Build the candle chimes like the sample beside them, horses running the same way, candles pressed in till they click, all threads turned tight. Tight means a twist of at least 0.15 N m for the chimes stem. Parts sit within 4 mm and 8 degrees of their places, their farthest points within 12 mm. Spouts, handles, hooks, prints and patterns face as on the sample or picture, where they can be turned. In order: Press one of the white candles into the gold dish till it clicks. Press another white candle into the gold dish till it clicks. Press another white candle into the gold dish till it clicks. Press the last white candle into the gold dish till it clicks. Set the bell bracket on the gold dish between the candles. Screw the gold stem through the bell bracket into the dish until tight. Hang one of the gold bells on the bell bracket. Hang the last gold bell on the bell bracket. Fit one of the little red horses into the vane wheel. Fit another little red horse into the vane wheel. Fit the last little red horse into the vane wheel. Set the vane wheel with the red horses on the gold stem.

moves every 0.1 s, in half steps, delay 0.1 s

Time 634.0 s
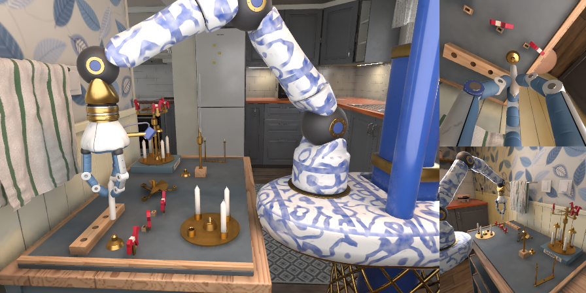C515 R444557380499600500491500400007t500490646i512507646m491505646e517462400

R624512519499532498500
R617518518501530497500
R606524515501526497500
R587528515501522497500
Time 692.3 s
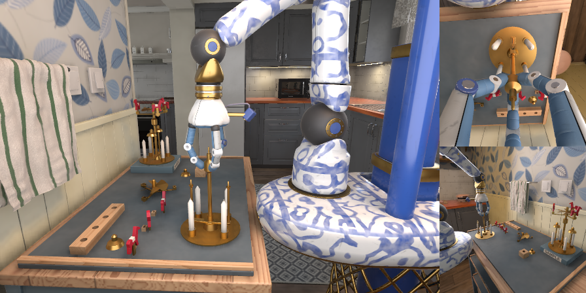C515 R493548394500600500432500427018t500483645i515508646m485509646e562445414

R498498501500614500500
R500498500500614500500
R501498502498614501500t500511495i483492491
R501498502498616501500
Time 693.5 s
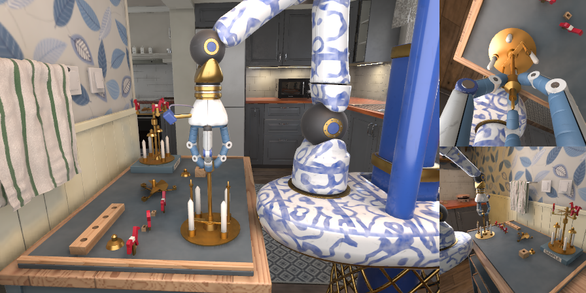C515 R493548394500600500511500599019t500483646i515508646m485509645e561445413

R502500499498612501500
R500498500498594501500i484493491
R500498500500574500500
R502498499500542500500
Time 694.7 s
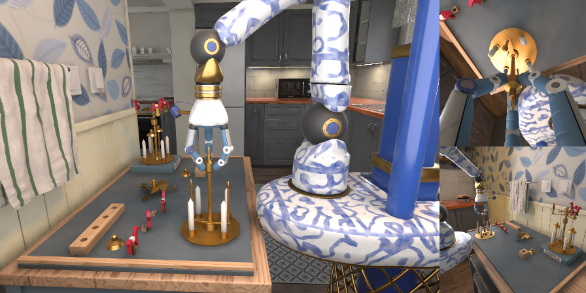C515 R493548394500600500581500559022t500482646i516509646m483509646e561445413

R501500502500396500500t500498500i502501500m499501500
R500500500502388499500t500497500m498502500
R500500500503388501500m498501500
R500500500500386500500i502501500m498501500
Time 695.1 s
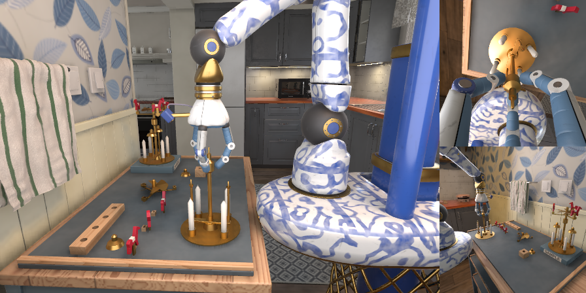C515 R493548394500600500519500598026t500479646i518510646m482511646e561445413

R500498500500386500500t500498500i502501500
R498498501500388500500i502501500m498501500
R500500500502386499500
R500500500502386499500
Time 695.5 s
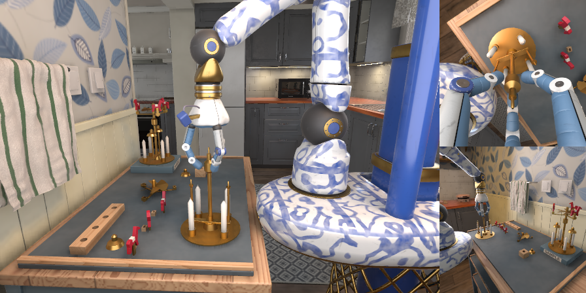C515 R493548394500600500441500581030t500477646i520511646m480511646e561445413

R500500500500386500500
R500500500500386500500
R500500500501384502500
R500500500501386502500
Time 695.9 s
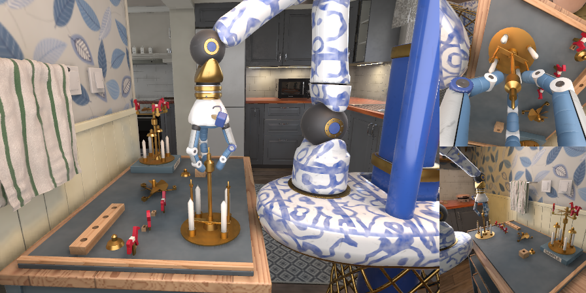C515 R493548394500600500401500510032t500476646i520512646m479512646e561445413

R500498500502386499500
R500498500502386499500
R500500500502386499500
R500500500500386500500
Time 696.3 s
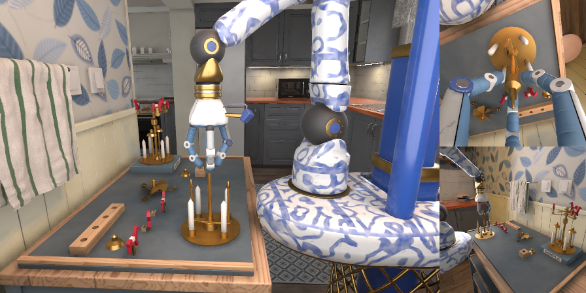C515 R493548394500600500426500433032t500476646i520512646m479512646e561445414

R500500500500386500500
R500500500501386502500
R501500502503388501500
R500500500503386501500
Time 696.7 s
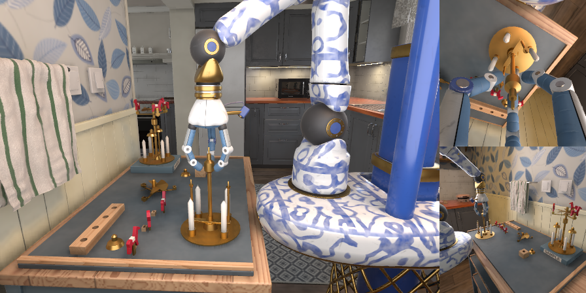C515 R493548394500600500500500400032t500476646i520512646m479512646e561445414

R500500500502386499500
R500500500500386500500
R500498500500386500500
R500498500501386502500
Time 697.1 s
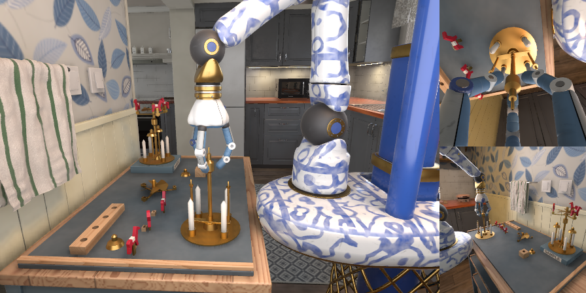C515 R493548394500600500574500433032t500476646i520512646m479512646e561445414

R500500500501388502500
R500500500502406499500
R500500500502426499500
R500500500500458500500
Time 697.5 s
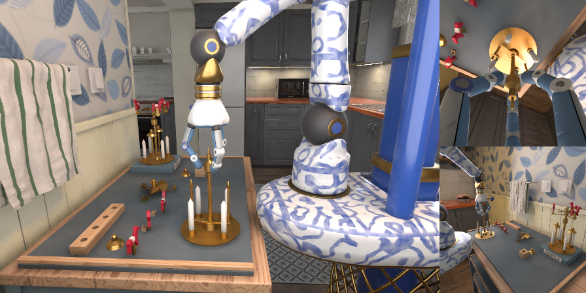C515 R493548394500600500600500500032t500476646i520512646m479512646e561445414

hold
R500500500500498500500
hold
Rt500502500i498499500m501499500
Rt500504500i496498500m503498500
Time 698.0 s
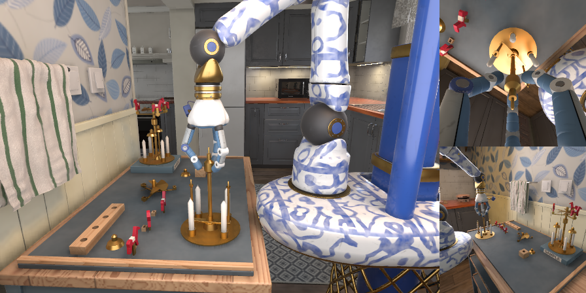C515 R493548394500600500599500512032t500476646i520512646m479512646e561445414

R498498501
Rt500504500i496498500m503498500
R500500500500504500500t500504500i497498500m503498500
R500500500500528500500m503498500
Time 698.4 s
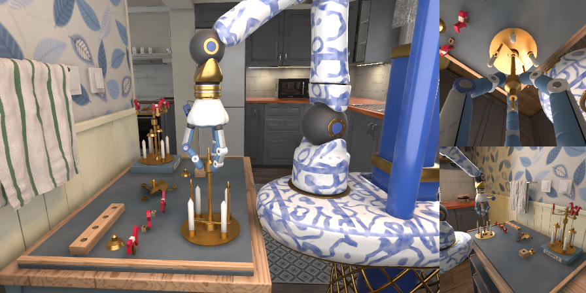C515 R493548394500600500599500512024t500481646i517510647m482510646e561445414

R500500500500556500500t500504498i494496497m505497498
R500500500498584501500t500513493i481490489m517490490
R500500500498604501500t500521488i472485480m526485482
R500500500500614500500t500519489i474486482m524486483
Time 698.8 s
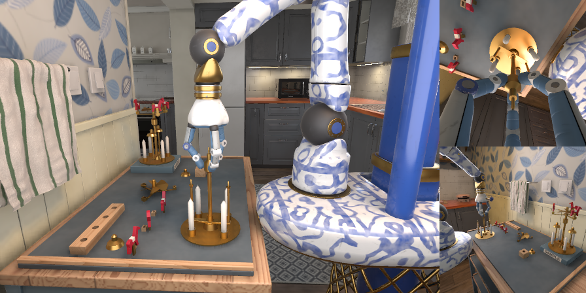C515 R493548394500600500597500475019t500483646i516508646m484509646e561445414

R500498500499616498500
R500498500497614499500i474486482m524485483
R500498500498614501500t500520489i472486481
R500500500500614500500i472486480m525484482
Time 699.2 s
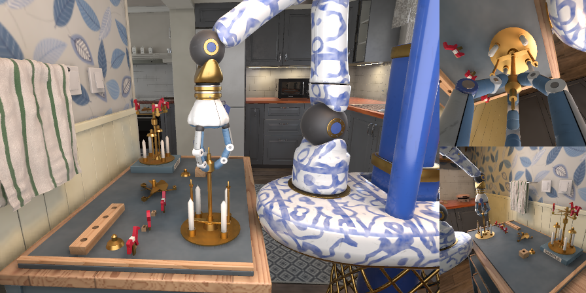C515 R493548394500600500547500412018t500484645i515508646m485509645e561445414

R500502500500616500500
R498502501498616501500
R498504501498616501500
R498504501497616499500
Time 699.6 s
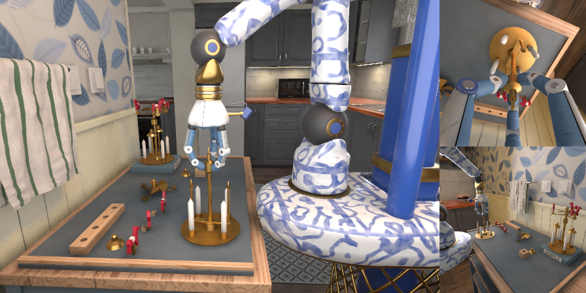C515 R493549394500600500466500406018t500484645i515508645m485509645e561445414

R498504501497612499500
R498504501500596500500
R498504501500578500500
R498504501500564500500
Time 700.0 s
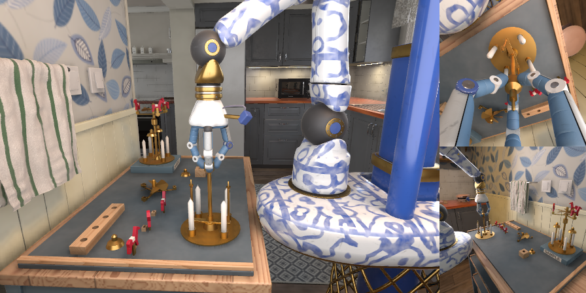C515 R493549394500600500409500458017t500484645i515508645m485509645e561445413

R498504501498556501500
R498504501498552501500
R498504501500552500500t500521488i471487480m525483481
R498504501500552500500
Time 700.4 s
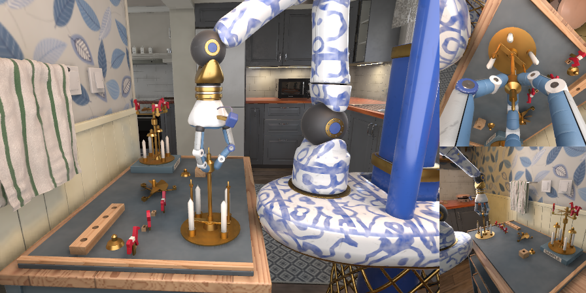C515 R493549394500600500400500501017t500484645i515507645m485509645e561445413

R498504501500552500500
R499504503498552501500
R499504503498552501500
R499502503500552500500m526483481
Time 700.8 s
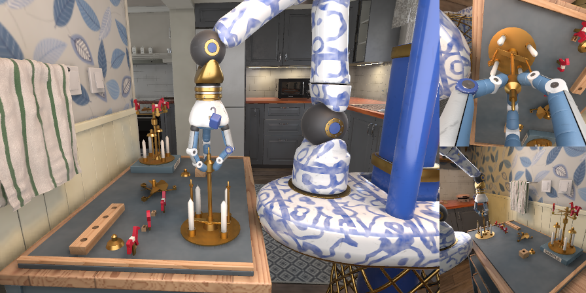C515 R493549394500600500408500538017t500484645i515508645m485509645e561445413

R498502501500552500500i470487479
R498504501500552500500
R498502501500550500500i469488479
R498500501500534500500
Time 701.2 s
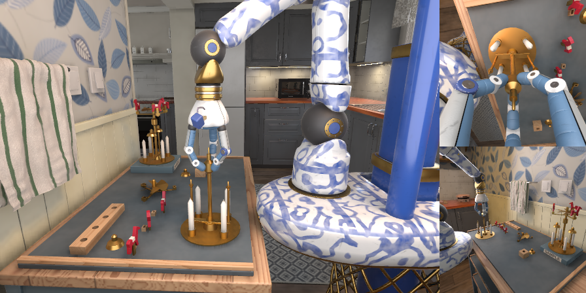C515 R493549394500600500428500569017t500484645i516506645m486509645e561445413

R498498501500518500500
R501498502500518500500i468490479m523481482
R501498502500528500500
R500498500500534500500i468491479m522480482
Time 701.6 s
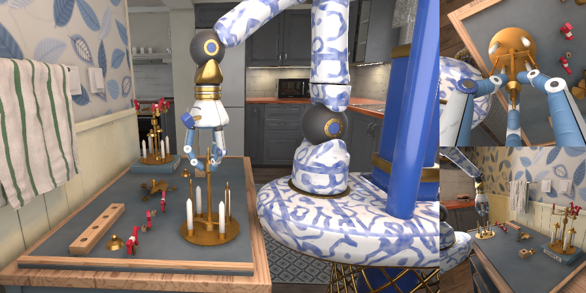C515 R493549394500600500443500582017t500484645i516506646m487510645e561445413

R500498500500532500500
R500498500500520500500
Rt501520489i468492480
hold
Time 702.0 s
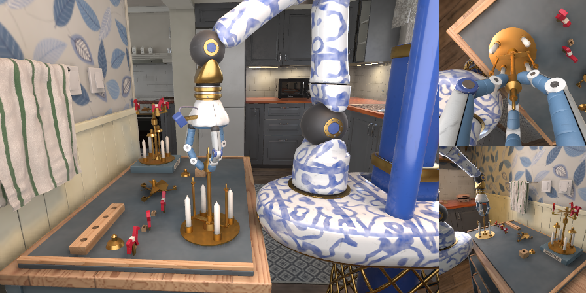C515 R493549394500600500461500592017t500484645i516506646m486510645e561445413

hold
Rt501520489m522480483
hold
hold
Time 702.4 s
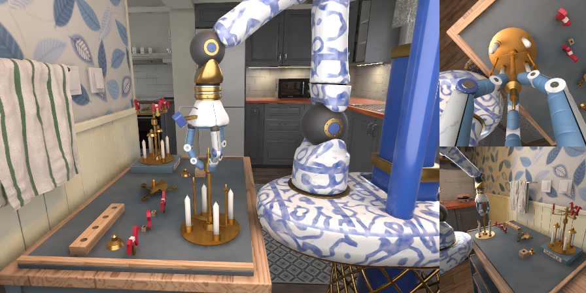C515 R493549394500600500461500592017t500484645i515507646m486509645e561445413

hold
hold
Rt501519489i469492480m522481482
Rt501516492i473492484m520485486
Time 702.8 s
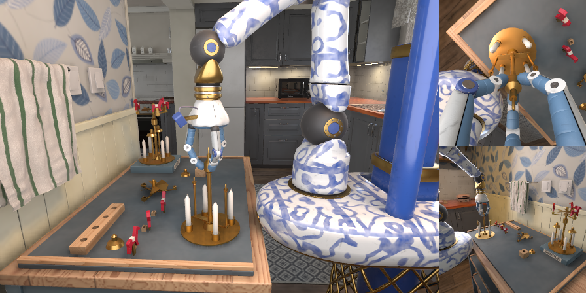C515 R493549394500600500461500592017t500484645i515508646m485509645e561445413

Rt500507497i488497495m509492495
Rt500499500i501500500m501500500
Rm499500500
Rt500499500i501501500m499501500
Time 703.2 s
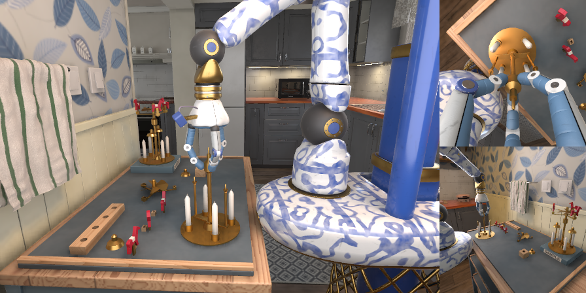C515 R493548394500600500461500592021t500482646i517508646m484510646e561445413

Rt500498499i501501499m498501499
Rt500498499i502502499m498501499
R500484500t500498500
R500462500i502502500m499500500
R501440502t500498501i502502501m498500501
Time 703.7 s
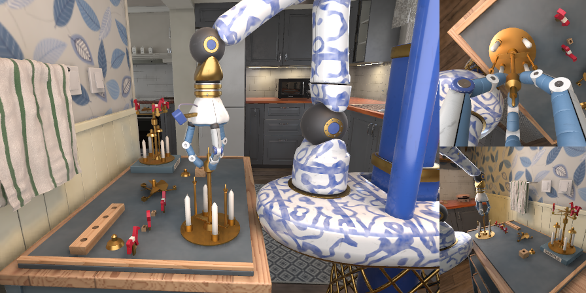C515 R493546394500600500461500592026t500480645i519510645m482511645e562445413

R501426502t500497501m498501501
R493442500m498501501
R484470496
R459506489
